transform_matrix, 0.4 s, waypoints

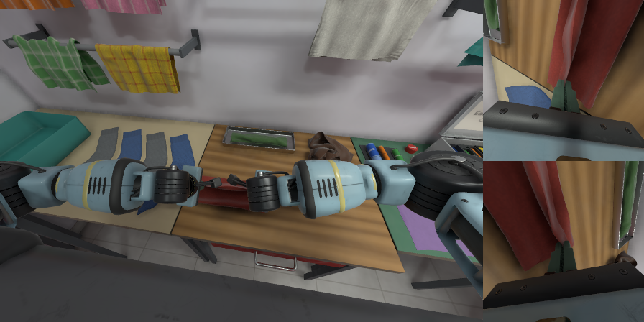R 485 -17 815, 55 -3 -84, 84 -2 55, 3. L 469 193 816, 53 1 -85, -85 1 -53, 3. Base. Head 8 50. Camera 190 11 1308, 64 9 -77, 14 -99 0
right matrix: 0.027 0.837 0.546 0.485 1.000 -0.016 -0.026 -0.017 -0.013 0.547 -0.837 0.815; gripper: 0.003
left matrix: -0.003 -0.845 0.535 0.469 -1.000 0.009 0.009 0.193 -0.013 -0.534 -0.845 0.816; gripper: 0.003
base: 0.000 0.000 0.000
head: 0.139 0.872

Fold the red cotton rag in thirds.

right matrix: 0.028 0.823 0.567 0.481 1.000 -0.017 -0.024 -0.017 -0.010 0.567 -0.824 0.806; gripper: 0.012
left matrix: -0.003 -0.831 0.556 0.464 -1.000 0.010 0.010 0.193 -0.014 -0.556 -0.831 0.806; gripper: 0.012
head: 0.139 0.870
